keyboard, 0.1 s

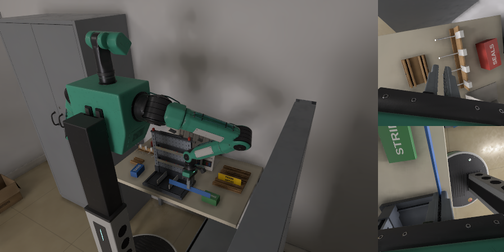R -37 1032 1146, -9 98 -15, -45 -17 -88, 3. L -435 1002 1610, -4 92 39, 77 -22 60, 11. Base. Camera 1149, -2 48 88, 100 4 0

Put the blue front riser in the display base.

R> a21 f3 w4 x3
